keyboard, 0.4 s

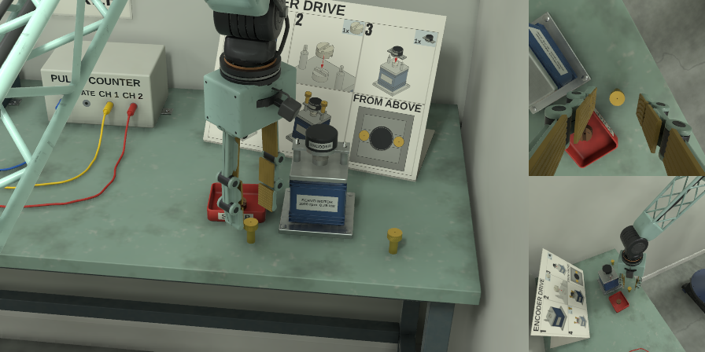R -20 833 1155, 0 100 0, -71 0 -70, 61. Base. Camera 909, 0 56 83, 100 0 0

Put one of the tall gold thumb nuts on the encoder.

> f18 x23
